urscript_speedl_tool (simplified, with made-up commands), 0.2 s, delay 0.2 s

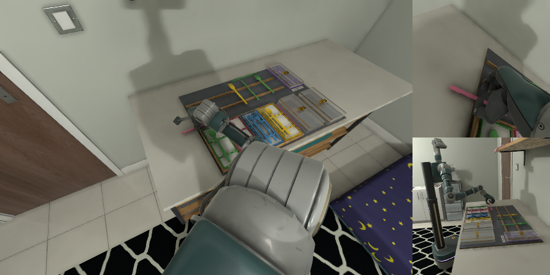R -55 624 508, -2 100 4, -34 -4 94, 8, tips 17 30 106, 18 62 107, 6 44 73, -10 40 66, -21 39 59. Base. Head -56 55. Camera 656, 0 82 57, 100 0 0

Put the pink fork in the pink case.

speedl(in_tool([-0.012, -0.008, 0.029, 0.00, -0.02, 0.45]), a=5)
rq_move(238)
set_thumb([0.000, 0.003, 0.005])
set_index([0.000, 0.005, -0.001])
set_middle([0.000, 0.000, 0.000])
set_ring([0.000, 0.000, 0.000])
set_little([0.000, 0.000, 0.000])
set_base([0.000, 0.000, 0.00])
set_head([0.00, 0.00])
